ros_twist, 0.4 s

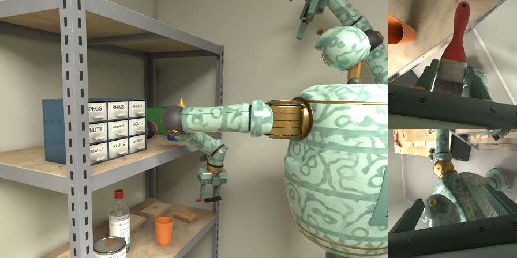R 206 35 868, -31 49 -81, 81 -31 -50, 110. L 398 304 201, 24 6 -97, -1 -100 -7, 50. Camera -659 724 629, 94 -31 -13, -31 -95 2

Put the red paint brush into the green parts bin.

right_twist: {linear: {x: 0.000, y: 0.000, z: 0.000}, angular: {x: 0.00, y: 0.00, z: 0.00}}
right_gripper: {position: 0.110}
left_twist: {linear: {x: -0.050, y: 0.008, z: 0.186}, angular: {x: 0.03, y: -0.10, z: -0.58}}
left_gripper: {position: 0.040}
